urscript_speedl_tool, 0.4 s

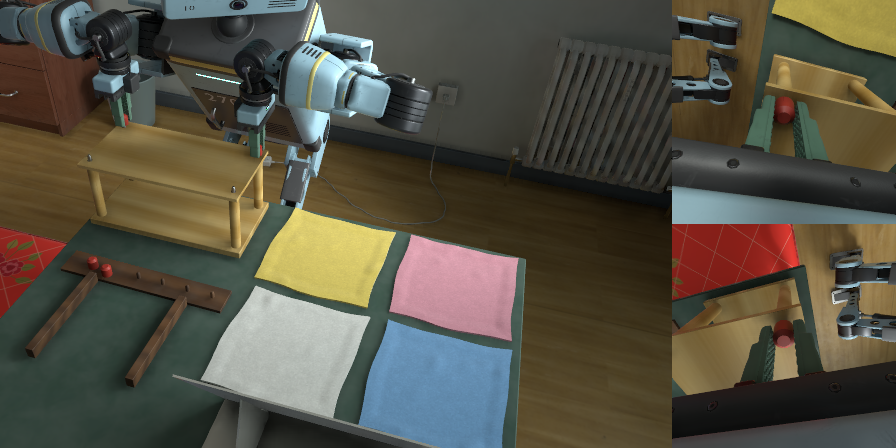R -433 792 1270, -1 100 -1, 28 1 96, 20. L -120 798 1186, 1 100 0, -24 0 -97, 20. Base. Camera 981, 4 65 76, 100 -7 0

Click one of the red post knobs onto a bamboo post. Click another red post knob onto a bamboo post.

speedl(in_tool([-0.001, 0.000, 0.018, 0.00, 0.00, 0.00]), a=5) # right
rq_move(254) # right
speedl(in_tool([0.000, 0.000, 0.000, 0.00, 0.00, 0.00]), a=5) # left
rq_move(255) # left
set_base([0.000, 0.000, 0.000])
